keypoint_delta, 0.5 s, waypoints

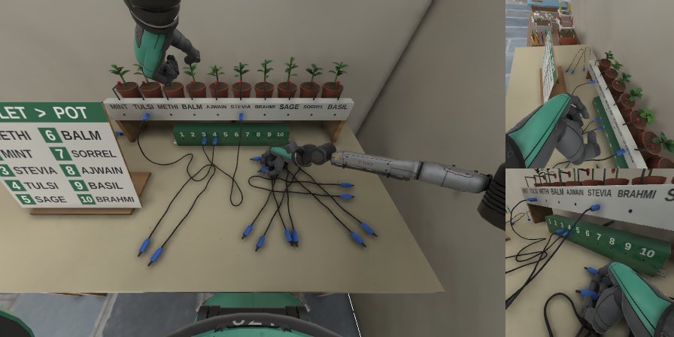R 41 491 400, -56 81 -18, -34 -3 94, 1, tips 19 34 107, 19 56 109, 7 44 64, -10 42 57, -22 41 53. L -148 150 408, 30 73 62, 94 -34 -5, 14, tips 17 -27 106, 18 -67 107, 6 -43 74, -10 -40 66, -22 -39 59. Base. Head 0 43. Camera 490, 0 77 64, 100 0 0

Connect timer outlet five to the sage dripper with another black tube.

R501478500498498503501499495t501520487i504480486m500502498r500501498l500501498 L500500501t500500500i500500500m500500499r500500500l500500500 B500500500
